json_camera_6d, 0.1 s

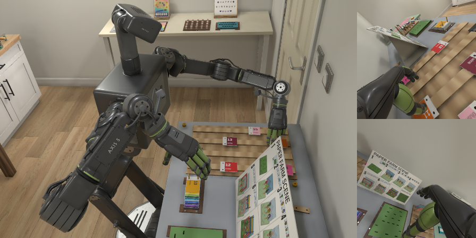R 20 127 876, 7 78 63, 95 13 -27, 96, tips 15 -12 123, 21 106 124, 4 106 125, -13 107 122, -28 104 102. L 417 80 1428, 7 78 62, 30 -61 74, 65, tips 15 -6 124, 24 -87 126, 6 -87 126, -10 -41 66, -21 -39 59. Base. Camera 1069, -7 -78 -63
{"right": {"position": [0.020, 0.127, 0.876], "rotation": [0.295, -0.616, 0.730, 0.953, 0.132, -0.274], "gripper": 0.096, "thumb": [0.015, -0.012, 0.123], "index": [0.021, 0.106, 0.124], "middle": [0.004, 0.106, 0.125], "ring": [-0.013, 0.107, 0.122], "little": [-0.028, 0.104, 0.102]}, "left": {"position": [0.417, 0.080, 1.428], "rotation": [-0.952, -0.136, 0.274, 0.299, -0.606, 0.737], "gripper": 0.065, "thumb": [0.015, -0.006, 0.124], "index": [0.024, -0.087, 0.126], "middle": [0.006, -0.087, 0.126], "ring": [-0.010, -0.041, 0.066], "little": [-0.021, -0.039, 0.059]}, "base": [0.000, 0.000, 0.000]}

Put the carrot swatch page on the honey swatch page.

{"right": {"position": [0.020, 0.127, 0.876], "rotation": [0.295, -0.615, 0.731, 0.953, 0.133, -0.273], "gripper": 0.096, "thumb": [0.015, -0.012, 0.123], "index": [0.021, 0.106, 0.124], "middle": [0.004, 0.106, 0.125], "ring": [-0.013, 0.107, 0.122], "little": [-0.028, 0.104, 0.102]}, "left": {"position": [0.451, 0.086, 1.456], "rotation": [-0.981, -0.052, 0.185, 0.178, -0.618, 0.766], "gripper": 0.066, "thumb": [0.015, -0.006, 0.124], "index": [0.024, -0.086, 0.126], "middle": [0.006, -0.087, 0.126], "ring": [-0.010, -0.040, 0.065], "little": [-0.021, -0.039, 0.059]}, "base": [0.000, 0.000, 0.000]}
